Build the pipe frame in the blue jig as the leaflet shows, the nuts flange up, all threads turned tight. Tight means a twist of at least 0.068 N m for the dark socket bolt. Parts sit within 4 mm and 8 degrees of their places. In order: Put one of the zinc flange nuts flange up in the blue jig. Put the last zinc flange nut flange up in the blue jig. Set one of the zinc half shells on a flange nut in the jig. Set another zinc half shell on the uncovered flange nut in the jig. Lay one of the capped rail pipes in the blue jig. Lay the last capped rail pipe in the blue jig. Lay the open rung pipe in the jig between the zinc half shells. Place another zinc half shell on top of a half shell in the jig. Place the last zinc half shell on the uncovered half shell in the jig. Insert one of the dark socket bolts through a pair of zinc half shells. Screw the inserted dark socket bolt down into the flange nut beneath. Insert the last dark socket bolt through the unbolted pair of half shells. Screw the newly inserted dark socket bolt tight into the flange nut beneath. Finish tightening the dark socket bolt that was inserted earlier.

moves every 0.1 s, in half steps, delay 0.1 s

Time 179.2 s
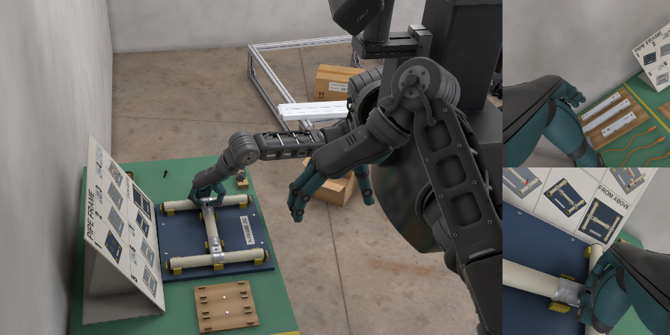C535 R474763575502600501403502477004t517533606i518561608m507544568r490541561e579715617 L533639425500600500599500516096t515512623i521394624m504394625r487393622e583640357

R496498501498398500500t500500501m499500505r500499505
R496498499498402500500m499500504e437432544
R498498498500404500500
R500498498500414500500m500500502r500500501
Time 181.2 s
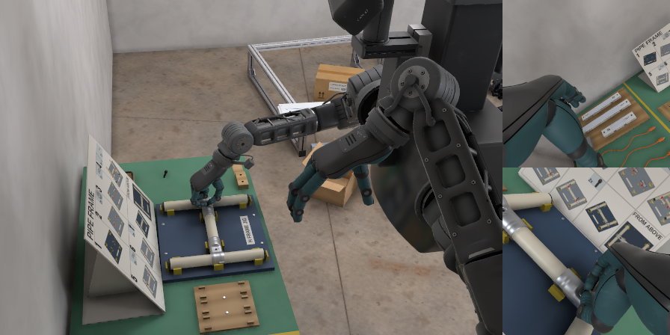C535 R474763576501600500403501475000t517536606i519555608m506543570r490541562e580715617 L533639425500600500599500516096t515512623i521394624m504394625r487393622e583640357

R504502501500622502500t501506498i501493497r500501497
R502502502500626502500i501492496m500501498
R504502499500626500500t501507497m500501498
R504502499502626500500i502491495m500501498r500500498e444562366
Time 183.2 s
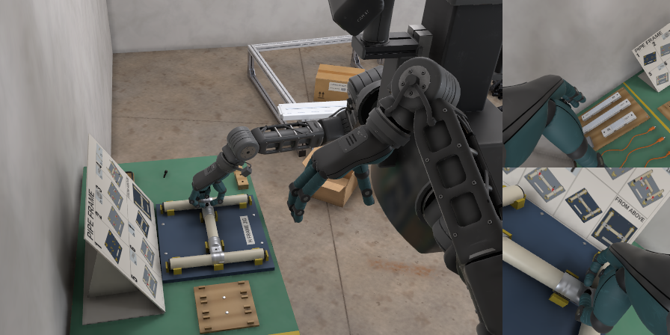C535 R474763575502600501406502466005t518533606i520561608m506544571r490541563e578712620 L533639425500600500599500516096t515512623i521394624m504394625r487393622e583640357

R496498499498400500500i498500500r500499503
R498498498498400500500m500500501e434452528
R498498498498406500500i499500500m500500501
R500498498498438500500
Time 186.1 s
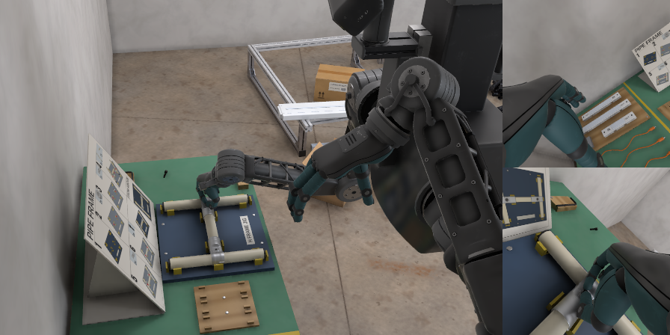C535 R475763576500600499450500587000t518536607i519555608m507544565r490543558e573739577 L533639425500600500599500516096t515512623i521394624m504394625r487393622e583640357

Rr500500499
R502502502t501505497i501495497
Rt500499500i501500500m500500501r500500501
R500500502500470500500t500497500i500503500
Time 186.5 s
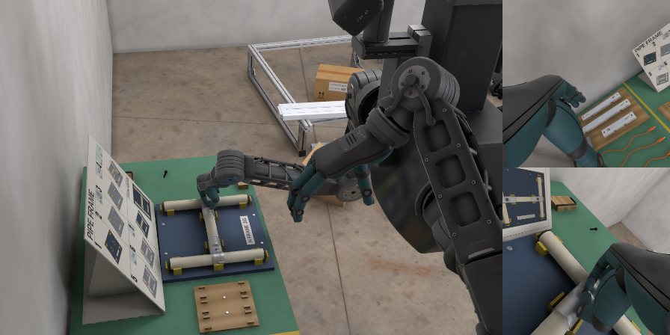C535 R475763576500600499450501587000t518536607i519555608m507544564r490542557e573739577 L533639425500600500599500516096t515512623i521394624m504394625r487393622e583640357

R498500500500422500500t500495502i500505500e543472582
R500502502500388498500t500498500
R500502502500376498500
R497500496498374500500i500502500m500500501r500500501
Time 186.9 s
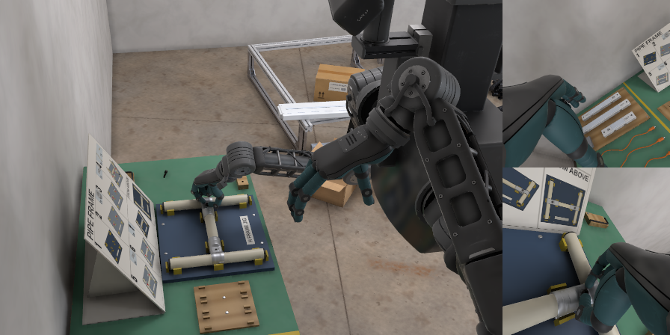C535 R475764577502600500408502538004t518533607i519559608m507544565r490542558e581731596 L533639425500600500599500516096t515512623i521394624m504394625r487393622e583640357

R495496495498376500500m500499504r500499503
R496496499498382500500m500500506r500499505
R496498501498390500500i499500500m500500506r500499505
R498498500498394500500i499500500m500500504r500499504e442412573
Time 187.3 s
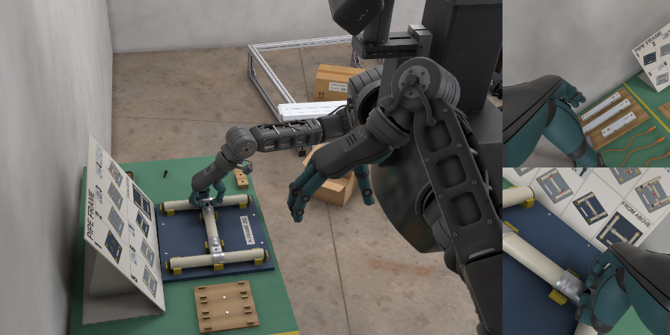C535 R474763576501600501413502450004t518533606i518561608m507544572r490541563e578711620 L533639425500600500599500516096t515512623i521394624m504394625r487393622e583640357

R498498498498396500500m500500503r500499503
R498498498498396498500e430468517
R500498498498424498500
R501498496498462500500
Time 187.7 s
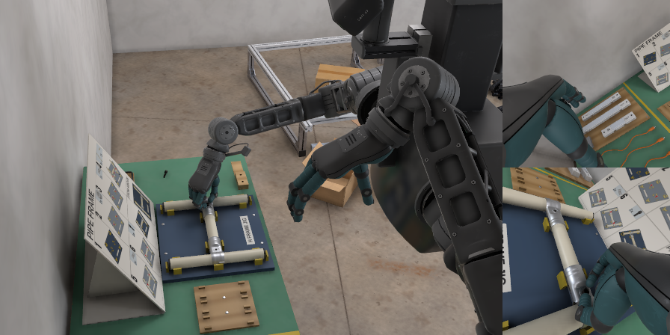C535 R473763575501600501455501411005t518533606i518561608m507544574r490540565e565703626 L533639425500600500599500516096t515512623i521394624m504394625r487393622e583640357

hold
hold
hold
R502506500t500505500i501495500
hold
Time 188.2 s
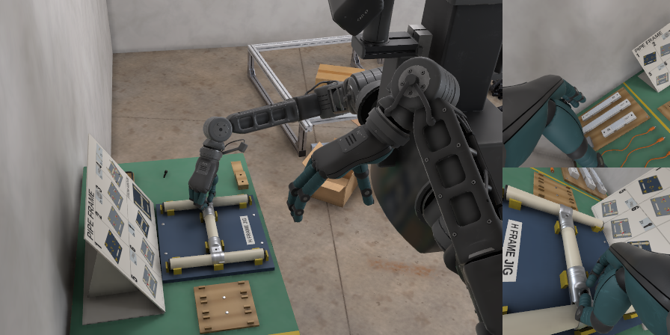C535 R473762575500600501459501409004t518533606i518561608m507544574r490540565e564703625 L533639425500600500599500516096t515512623i521394624m504394625r487393622e583640357

R502506500
R502506500500506500500t500497500i500496501
R502504498500540500500t500498499i500499500e532514494
R502504500500578500500t500502498i500498499m500500499r500500499e562534483
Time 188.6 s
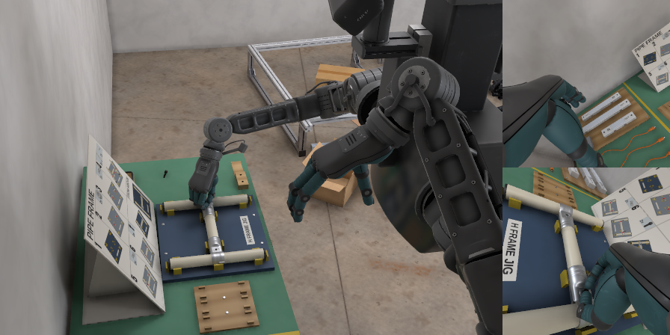C535 R473763575501600501450501413000t518534606i519555608m507544574r490540565e566704625 L533639425500600500599500516096t515512623i521394624m504394625r487393622e583640357

R504504501500600500500m500500497r500500498
R502502502500604500500t501505499i501497499r500500497e567558455
R500502502500606502500t501504499i501495498m500500497r500500497
R502502502500612502500t501504499m500500497
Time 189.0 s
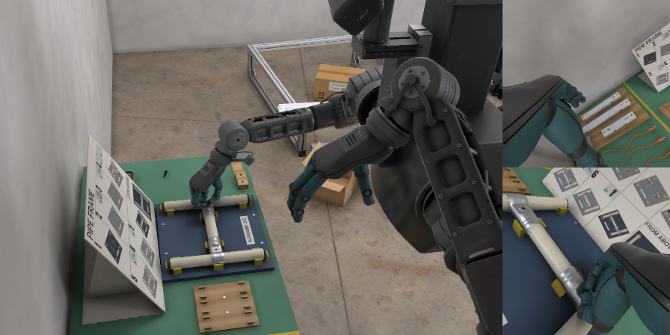C535 R474763576502600500410502457000t517536605i519556608m507544571r490540563e579715617 L533639425500600500599500516096t515512623i521394624m504394625r487393622e583640357

R502502502500618502500i501494497m500500497r500501498
R502502502500624502500t501505498r500501498
R502502502500628502500i501493496m500500498
R504500499502628502500
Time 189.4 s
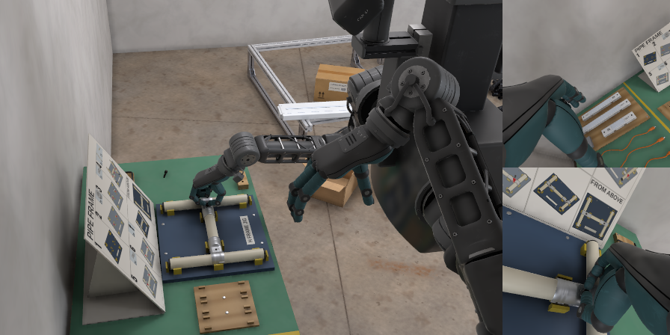C535 R474764576501600498412502547000t518536605i519556608m507544568r490541560e581733592 L533639425500600500599500516096t515512623i521394624m504394625r487393622e583640357

R504500499502616500500t501507497i501491495m500500498r500501498
R504502501502574500500
R504504501502532500500t502509496m500500498
Rt502510495i502491494r500500499
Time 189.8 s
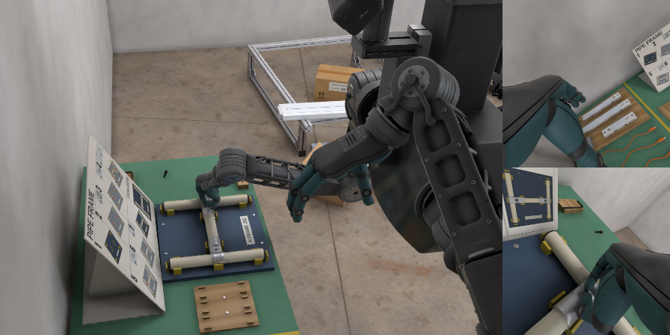C535 R474763576499600499449500586000t517536606i519555608m507544566r490542558e574739575 L533639425500600500599500516096t515512623i521394624m504394625r487393622e583640357

hold
Rt502511495i502490494m500501499r500501498
R502502502t501505498i501495498r500500499
R502500502t500499500i500501500m500500501r500500501
R502500502500470498500t500497500i500503500m500499501e517492538
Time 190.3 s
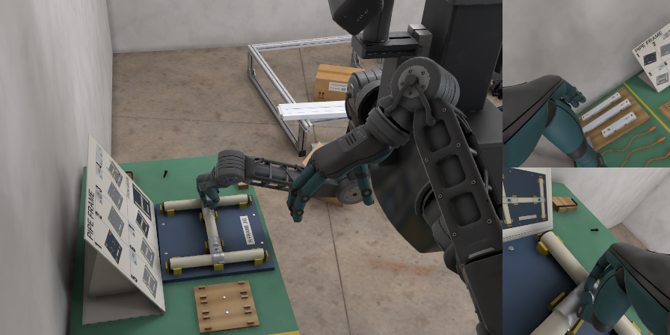C535 R475763576500600499449500586000t517536607i519555608m507545564r490542557e574739575 L533639425500600500599500516096t515512623i521394624m504394625r487393622e583640357

R500502502500422498500t500495502i499504500
R498502502500386498500t500498500
R498502500500376500500e544436634
R497500496498376500500t500500499i500502500
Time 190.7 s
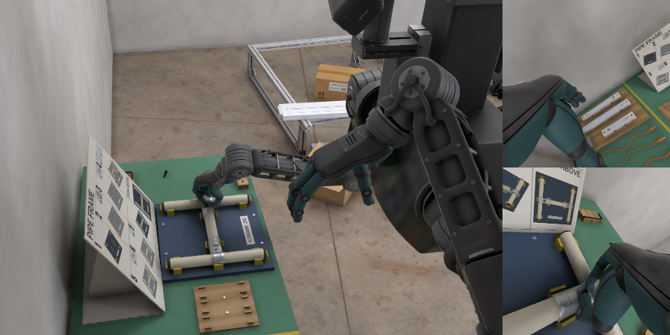C535 R474764577502600500411501547003t517533607i518559608m507544565r490542558e582732595 L533639425500600500599500516096t515512623i521394624m504394625r487393622e583640357

R497496496498378500500i500502500m500500503r500499503
R496496499498382500500m500500506r500499505
R496498501498388500500m500500506r500499505e454404598
R496498499498392500500m499500505r500499504
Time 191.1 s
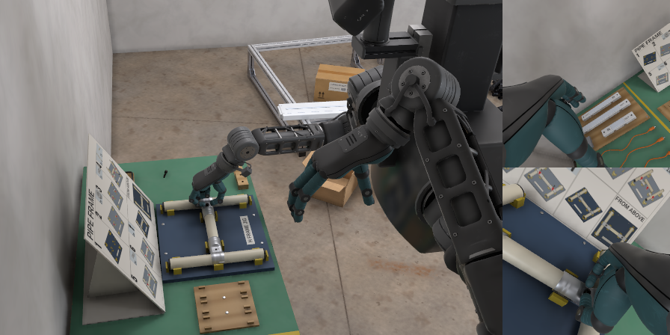C535 R474763576501600501406502465004t517533606i518561608m507544569r490541562e578712619 L533639425500600500599500516096t515512623i521394624m504394625r487393622e583640357

R498498498498396500500m499500503r500499503e432442543
R498498498498398498500
R500498498498424498500m500500501
R501500496498462500500
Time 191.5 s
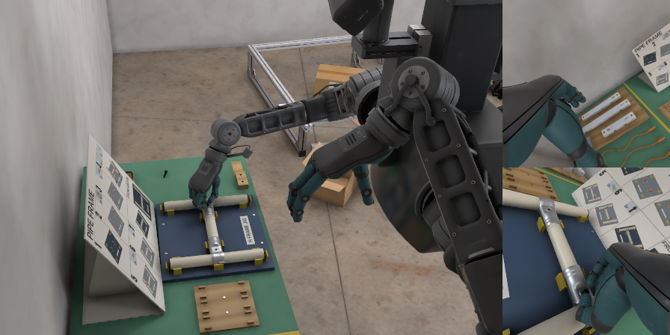C535 R473763575501600501452501412004t517533606i518561608m506544573r490540566e565704625 L533639425500600500599500516096t515512623i521394624m504394625r487393622e583640357

R504502497
hold
hold
R504504497t500505500i500495500m500500501
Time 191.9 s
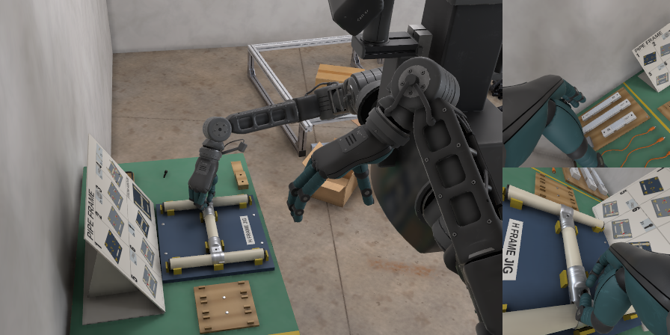C535 R473762575500600500460501408004t517533606i518561608m506543573r490540566e564704625 L533639425500600500599500516096t515512623i521394624m504394625r487393622e583640357

R504506499
R504508499
R504506499500506498500t500497500i500495500
R502504498500542500500t500498500i500499500e535522490
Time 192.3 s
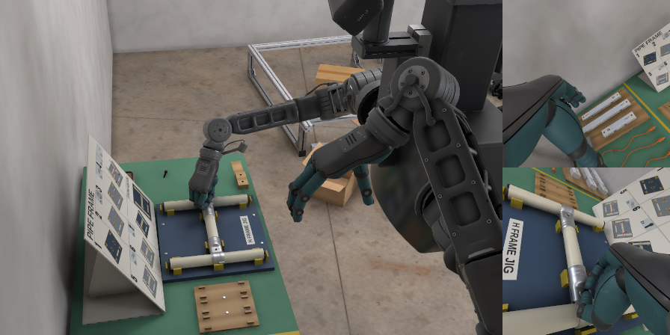C535 R473763575501600500459501409000t517536606i519556607m506543574r490540566e565704625 L533639425500600500599500516096t515512623i521394624m504394625r487393622e583640357

R502504500500580500500t501501498i501497498m500500498r500500499e567542476
R506504501500604500500t501504498m500500497r500500497e579552466
R504502501500610500500t501505498i501496498m500500497
R502502502500614502500i501495498m500500497r500500497e560578424
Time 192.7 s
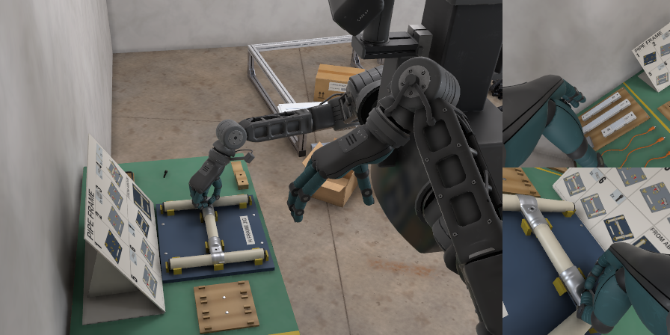C535 R474763576502600500409502459000t517536605i519556607m506543571r490540563e578713619 L533639425500600500599500516096t515512623i521394624m504394625r487393622e583640357

R502502502500618502500t501505499i501494498m500500497r500500497
R502502500500622502500t501505498i501493497m500500497
R502502502502624502500t501506498m500500497r500501498
R504502501502626502500i501492496r500501498
